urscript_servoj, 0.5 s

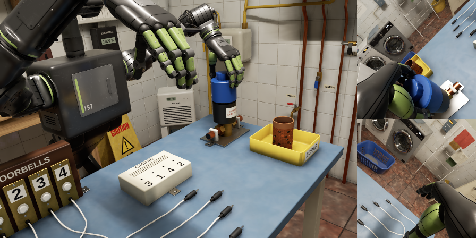R joints 110 30 -63 70 -110 101 -146, 578 -202 322, 0 0 -100, 100 0 0, 96, tips 15 -12 123, 21 106 124, 4 106 125, -13 107 122, -28 104 102. L joints 138 59 -115 115 96 -66 37, 457 220 190, 0 1 -100, -95 31 0, 72, tips 16 -5 125, 21 -92 126, 4 -92 125, -13 -86 122, -27 -84 111. Torso joints 284. Base. Camera 888 -551 430, -59 72 -38, 79 60 -9
servoj([1.9220, 0.5275, -1.1025, 1.2192, -1.9236, 1.7697, -2.5458]) # right
rq_move(0) # right
set_thumb([0.015, -0.012, 0.123]) # right
set_index([0.021, 0.106, 0.124]) # right
set_middle([0.004, 0.106, 0.125]) # right
set_ring([-0.013, 0.107, 0.122]) # right
set_little([-0.028, 0.104, 0.102]) # right
servoj([2.4035, 1.0275, -2.0136, 2.0037, 1.6742, -1.1452, 0.6532]) # left
rq_move(64) # left
set_thumb([0.016, -0.005, 0.125]) # left
set_index([0.021, -0.092, 0.126]) # left
set_middle([0.004, -0.092, 0.125]) # left
set_ring([-0.013, -0.086, 0.122]) # left
set_little([-0.027, -0.084, 0.111]) # left
set_torso([0.284])
set_base([0.000, 0.000, 0.0000])

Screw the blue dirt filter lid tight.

servoj([1.9221, 0.5290, -1.1020, 1.2234, -1.9232, 1.7710, -2.5438]) # right
servoj([1.9783, 1.0255, -1.5913, 1.6456, 2.1912, -1.3523, -0.6190]) # left
rq_move(102) # left
set_thumb([0.014, -0.036, 0.121]) # left
set_index([0.020, -0.073, 0.125]) # left
set_middle([0.004, -0.079, 0.124]) # left
set_ring([-0.013, -0.081, 0.122]) # left
set_little([-0.027, -0.087, 0.110]) # left
set_base([0.000, 0.000, 0.0005])
